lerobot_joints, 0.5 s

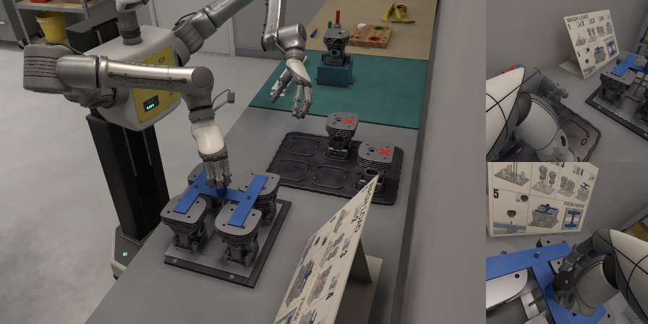R joints 123 71 -114 104 -97 76 -85, 614 -291 192, 0 0 -100, 75 -66 0, 26, tips 16 33 133, 27 75 135, 6 76 135, -11 71 131. L joints 117 72 -114 126 90 -16 72, 592 82 203, -20 -54 -82, -94 35 -1, 104, tips 9 10 133, 24 -110 136, 6 -112 136, -11 -112 132. Torso joints 624. Base. Camera 1187 -966 885, -48 65 -59, 83 55 -6
{"right_j1.pos": 122.7, "right_j2.pos": 70.6, "right_j3.pos": -114.3, "right_j4.pos": 103.6, "right_j5.pos": -97.2, "right_j6.pos": 75.9, "right_j7.pos": -84.9, "right_grip.pos": 25, "right_thumb_x.pos": 15.7, "right_thumb_y.pos": 33.0, "right_thumb_z.pos": 133.3, "right_index_x.pos": 26.9, "right_index_y.pos": 74.6, "right_index_z.pos": 135.0, "right_middle_x.pos": 6.0, "right_middle_y.pos": 76.3, "right_middle_z.pos": 134.7, "right_ring_x.pos": -10.9, "right_ring_y.pos": 71.3, "right_ring_z.pos": 131.5, "left_j1.pos": 117.4, "left_j2.pos": 71.8, "left_j3.pos": -114.2, "left_j4.pos": 125.6, "left_j5.pos": 89.8, "left_j6.pos": -16.0, "left_j7.pos": 72.2, "left_grip.pos": 100, "left_thumb_x.pos": 8.8, "left_thumb_y.pos": 9.7, "left_thumb_z.pos": 133.1, "left_index_x.pos": 24.4, "left_index_y.pos": -110.0, "left_index_z.pos": 135.6, "left_middle_x.pos": 6.2, "left_middle_y.pos": -111.6, "left_middle_z.pos": 135.5, "left_ring_x.pos": -11.0, "left_ring_y.pos": -112.0, "left_ring_z.pos": 131.8, "t1.pos": 624.3, "forward.pos": 0.0, "left.pos": 0.0, "turn_left.pos": 0.0}

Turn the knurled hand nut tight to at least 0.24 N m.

{"right_j1.pos": 122.5, "right_j2.pos": 61.3, "right_j3.pos": -117.0, "right_j4.pos": 93.9, "right_j5.pos": -88.3, "right_j6.pos": 90.7, "right_j7.pos": -61.5, "right_grip.pos": 10, "right_thumb_x.pos": 18.4, "right_thumb_y.pos": 63.2, "right_thumb_z.pos": 121.2, "right_index_x.pos": 22.8, "right_index_y.pos": 56.6, "right_index_z.pos": 129.5, "right_middle_x.pos": 6.0, "right_middle_y.pos": 66.3, "right_middle_z.pos": 132.1, "right_ring_x.pos": -11.0, "right_ring_y.pos": 71.3, "right_ring_z.pos": 131.5, "left_j1.pos": 117.5, "left_j2.pos": 71.9, "left_j3.pos": -114.3, "left_j4.pos": 125.9, "left_j5.pos": 89.1, "left_j6.pos": -16.0, "left_j7.pos": 72.9, "left_grip.pos": 100, "left_thumb_x.pos": 8.3, "left_thumb_y.pos": 10.6, "left_thumb_z.pos": 132.6, "left_index_x.pos": 24.5, "left_index_y.pos": -112.1, "left_index_z.pos": 135.4, "left_middle_x.pos": 6.3, "left_middle_y.pos": -111.4, "left_middle_z.pos": 135.6, "left_ring_x.pos": -11.0, "left_ring_y.pos": -112.5, "left_ring_z.pos": 131.7, "t1.pos": 624.8, "forward.pos": 0.1, "left.pos": 0.0, "turn_left.pos": 0.0}
